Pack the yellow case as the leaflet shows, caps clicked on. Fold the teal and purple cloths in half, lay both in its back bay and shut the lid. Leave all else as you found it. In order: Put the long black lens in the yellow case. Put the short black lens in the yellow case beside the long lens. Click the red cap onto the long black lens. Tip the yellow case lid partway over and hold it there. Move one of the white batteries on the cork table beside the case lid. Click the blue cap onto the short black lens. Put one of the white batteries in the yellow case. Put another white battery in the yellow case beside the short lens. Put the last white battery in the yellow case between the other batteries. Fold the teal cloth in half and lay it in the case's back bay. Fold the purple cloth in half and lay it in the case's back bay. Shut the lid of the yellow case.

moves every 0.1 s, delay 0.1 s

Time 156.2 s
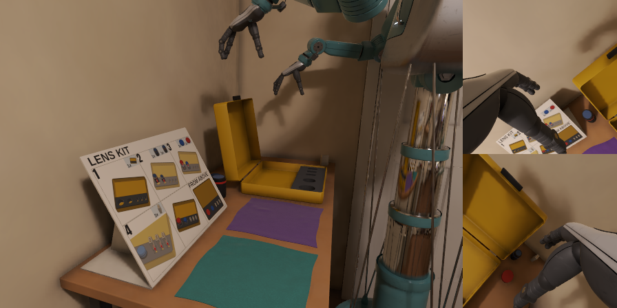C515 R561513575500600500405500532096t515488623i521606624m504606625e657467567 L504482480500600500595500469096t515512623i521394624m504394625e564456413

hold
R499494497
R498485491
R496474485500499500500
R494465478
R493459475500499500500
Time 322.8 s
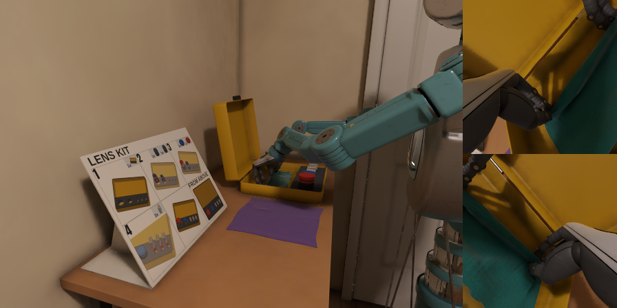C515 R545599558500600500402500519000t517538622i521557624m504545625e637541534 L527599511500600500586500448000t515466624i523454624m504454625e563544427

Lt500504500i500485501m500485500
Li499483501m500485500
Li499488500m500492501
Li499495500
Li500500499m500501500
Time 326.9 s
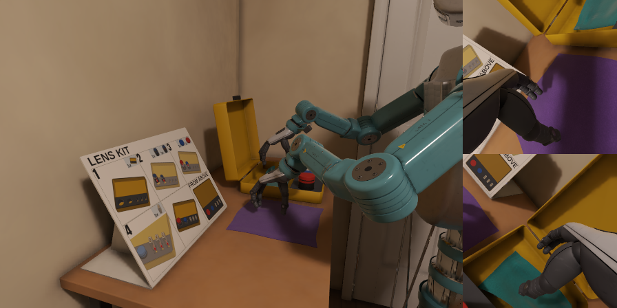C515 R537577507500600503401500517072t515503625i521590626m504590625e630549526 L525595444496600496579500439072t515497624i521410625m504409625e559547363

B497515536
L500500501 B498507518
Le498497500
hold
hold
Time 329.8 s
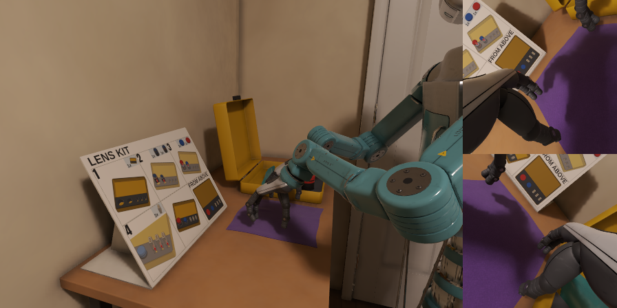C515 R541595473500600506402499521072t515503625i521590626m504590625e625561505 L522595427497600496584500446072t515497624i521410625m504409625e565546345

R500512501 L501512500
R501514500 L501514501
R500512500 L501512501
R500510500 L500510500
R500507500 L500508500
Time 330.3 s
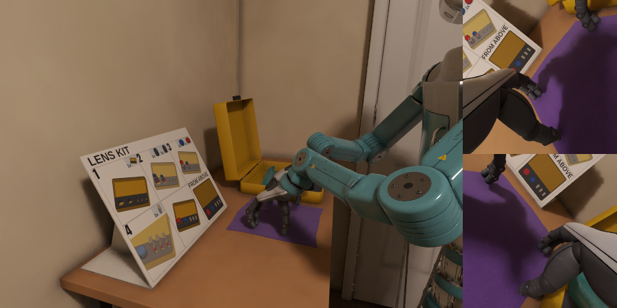C515 R541600473500600506402499521072t515503625i521590626m504590625e627562504 L522600427497600495584500446072t515497624i521410625m504409625e566548346

R500504500
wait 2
L500502500
Rt501502500i500498500m500497500 L500503500500500500500t501496500i500504500m500503500
R500503501t501504500i500496500m500495500 Lt501493500i500506500m500505500
Rm500495500 Li500506500
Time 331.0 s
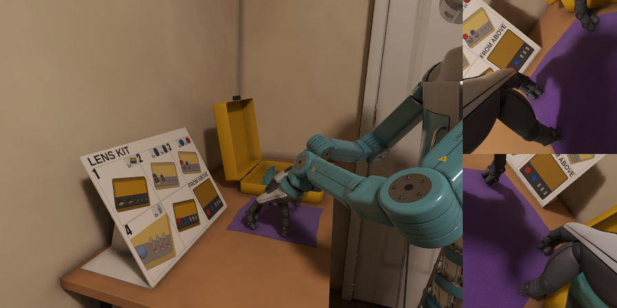C515 R541601473500600506402499521071t514503625i521590626m504589625e627562504 L522602427496600496584501446072t515497624i521410625m504410625e567548346

Ri500496500m500495500 L501503499500500500500t500494500i500506500m500505500
Rt501505500i500496500m500495500 Lt500494500i500506500m500505500
Ri500496500m500495500 Li500506500m500505500
Ri500495500m500495500 Lt501494500i500505500m500505500
Rt501506500m500495500 Lt501494500i500505500m500505500
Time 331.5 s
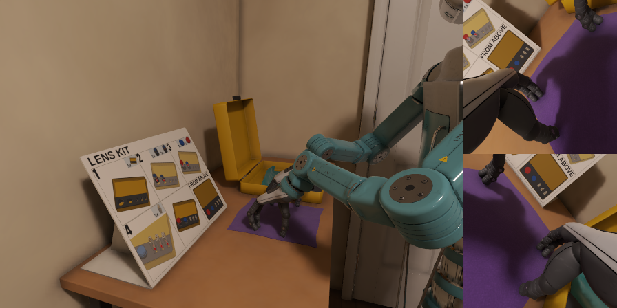C515 R541601473500600506402499521066t515503624i521587625m504581625e627562504 L522601428496600496584501446062t514493624i521416625m504416625e567549346

Ri500495500m500495500 Lt501494500i500505500m500505500
Rt500506500i500495500m500495500 Li500505500m500505500
Rt500507500m500495500 L500503500t500494500i500505500m500505500
Ri500495500m500495500 Li500505500m500505500
Rt501507500i500495500m500495500 Lt500494500i500505500m500505500
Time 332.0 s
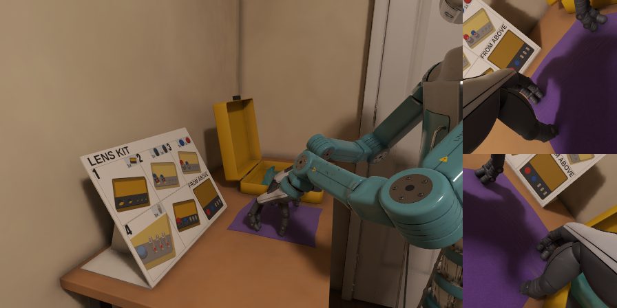C515 R541601473500600506402499521058t515505624i521584625m504574625e627562504 L522601428496600496584501446054t515490624i521419625m504422625e567549346

Rm500495500 L500503499i500505500m500505500
Rt501507500i500495500m500495500 Lt501495500m500505500
Rt501507500m500495500 Lt501495500i500505500m500505500
Ri500495500m500495500 Lt501495500i500505500m500505500
Rt500507501m500495500 Lt501495500m500505500
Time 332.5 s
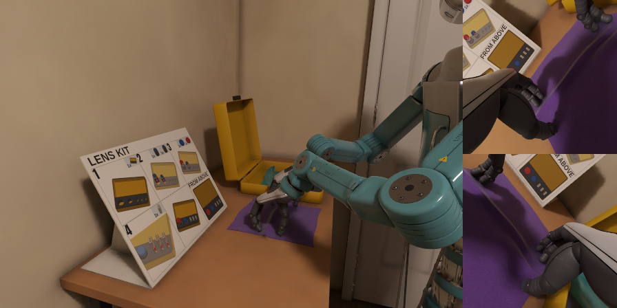C515 R541601473500600506402499521049t515509624i522581626m504565625e627562504 L522601428496600496584502446045t515486624i521422626m504431625e567549346

Ri499495500m500495500 Lt501495500i500506500m500505500
Rt500502500i499495500m500495500 Lt500495500i500501500m500505500
Ri500495500m500495500 Lt500495500m500506500
Ri500494500m500495500 Lt500495500m500506500
R501503501m500494500 Lt500494500m500506500
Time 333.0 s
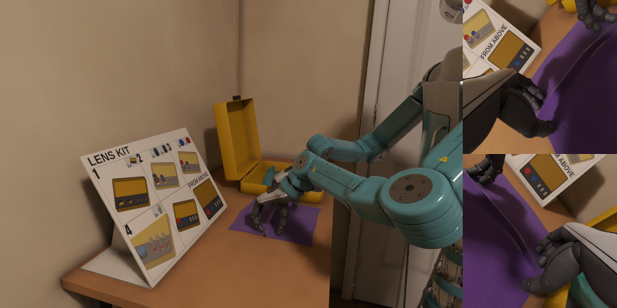C515 R541601473500600506402499521043t514510624i521577626m504557626e627562504 L522601428496600496584502446038t515483624i521422626m504438626e567549346

Ri500493500m500494500 Lt500494500m500502499
Rm500494499 Lt500494500
Ri500492499m500494499 Lt500494500
Ri499491499
Rm500497500 Lt501494500
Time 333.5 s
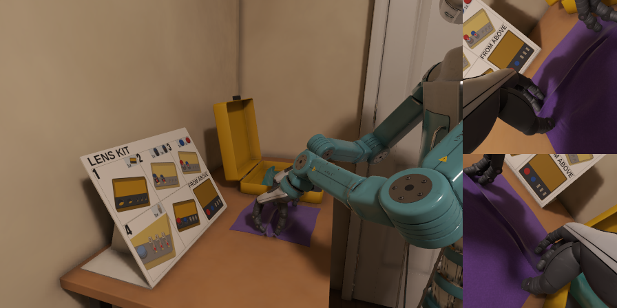C515 R541601473499600506402498521036t515511624i522574626m504549625e627562504 L522601428496600496584501446032t514478625i521422626m504440625e567549346

Ri500493499 Lt501493500
Ri500493499 Lt501493500
Ri500493499 Lt501492499
Ri500494500 Lt501492498i500504499m500502499
R500503501500500499500i500495500 Lt501486497i500508499m500504499
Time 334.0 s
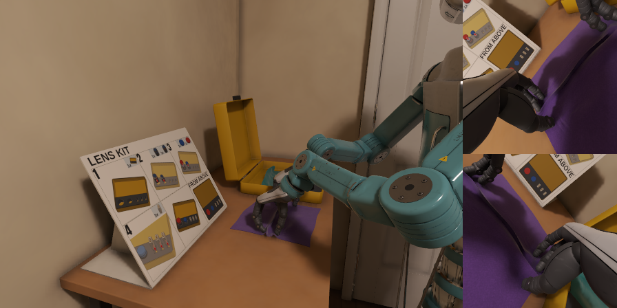C515 R541601473500600506402498521030t515511624i521566625m504546625e627562504 L523601428497600496584501446029t515476625i521423626m504440625e567548346

Ri500494500 Lt502480494i500510498m500505498
Ri500493499 Li500508499m500504499
Rt501509500i500496499m500499500 Lt501488496i500506499m500504499
R502504500t501516499i499493498m500497499 Lt500496499i500505499
Rt501520497i499489496m501496497 Lt500497500i500505499
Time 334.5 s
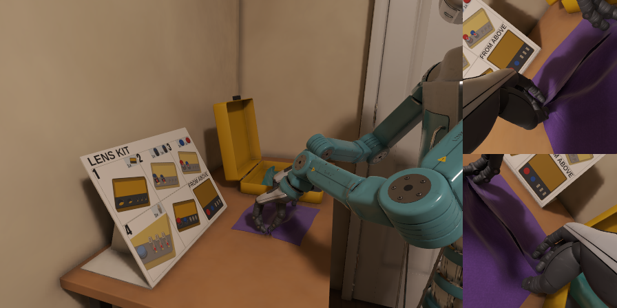C515 R541601473500600506402498521024t515515624i522563626m504546625e627562504 L522602428496600496584501446004t516457620i521432624m504445624e567549346

Rt501519497i499487496m501496498 Li500505499m500503499
Lt500496499m501504499
Rt501511498i500495499 Lt500496499i500502500m501505499
Rt501510498i500496499 Lt500496499i500502500m500506499
Rt501511497i500496499 Lt500496499
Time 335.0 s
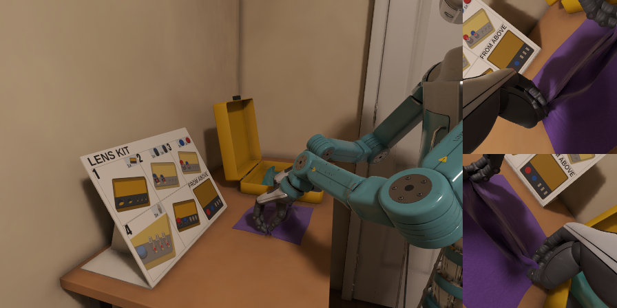C515 R541602473500600506402499521003t515529623i521550622m505543624e627562504 L522602428496600496584502446000t517456621i521437623m504445625e567549346

Rt501511497i500495499 Lt500495499i500502500m500506498
Lm501507498
Lt500494498i500502499
Rt501511498 Li500503499m500508497
Rt501511497 Lm500508497
Rt501512497i499496499 L501504498500499500500
Lt499494498
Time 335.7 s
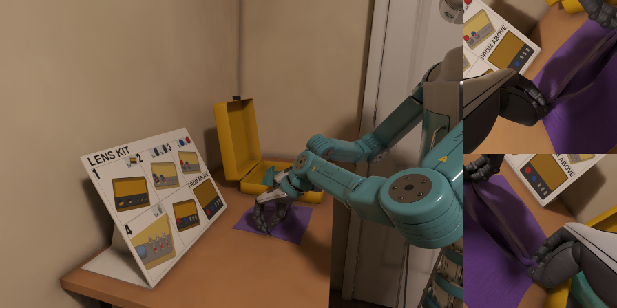C515 R541601473500600506402499521001t515530623i521548623m505544624e627562504 L522601428496600496584502446000t517455621i521440623m504446626e567549346

R500502501500500501500i499495498
hold
Lt500493498m501508497
Li499502500
hold
L500504498500500500500t499493497i500503500m500509496
Lt499492497
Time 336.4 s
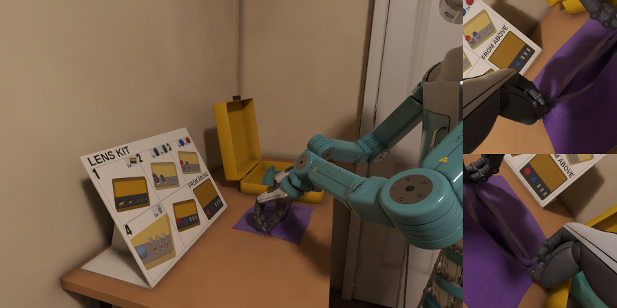C515 R541601473499600505402498521000t515530623i520548623m505544624e627562504 L522601428495600497584503447000t517454622i521441623m504446626e567549346

Li500503499m501509496
hold
Lm501509496
L501504498
hold
R500502501501500501500 L501503497
R500501501 Li500503499
R500501501500500500500 L500502498
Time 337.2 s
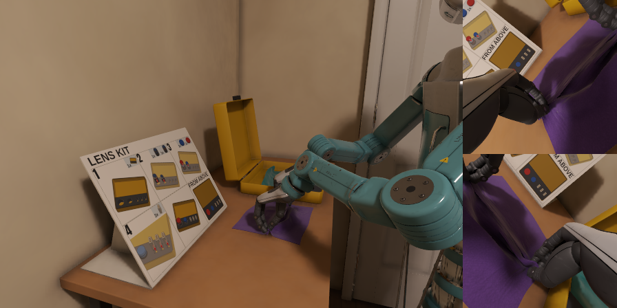C515 R541601473498600506402497521000t515530623i520548623m505544624e627563504 L522601428494600497584503446000t518454622i521441623m503446627e567549346

R500501501
R500500501 L500502498
Lm501509496
hold
Rt501512497 Lt499492497
hold
Lm501509496
hold
R500500501 L500501499
R500495501499500500500 L500497499500500499500i500503499
